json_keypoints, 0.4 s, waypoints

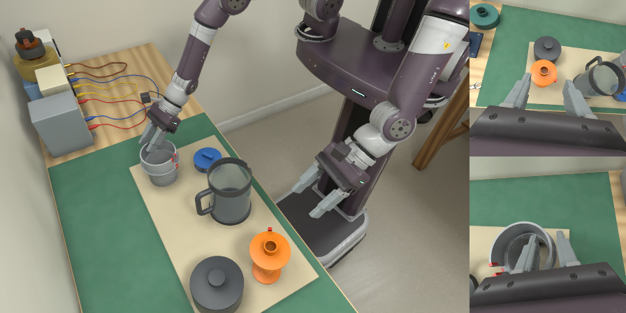R 654 -271 939, 72 6 -69, 8 -100 0, 32. L 509 229 1097, 66 -15 -73, -22 -98 0, 58. Camera 871 448 1678, -40 -53 -75, -79 61 0
{"right": {"points": [567.7, -278.3, 1021.7, 652.3, -244.7, 939.2, 656.7, -296.7, 939.0]}, "left": {"points": [428.9, 246.8, 1185.0, 500.2, 190.8, 1097.3, 517.1, 266.9, 1097.1]}}

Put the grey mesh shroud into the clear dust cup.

{"right": {"points": [569.4, -277.9, 1008.4, 654.0, -244.3, 926.0, 658.4, -296.3, 925.8]}, "left": {"points": [428.8, 246.9, 1184.8, 500.1, 190.8, 1097.1, 517.0, 267.0, 1096.9]}}
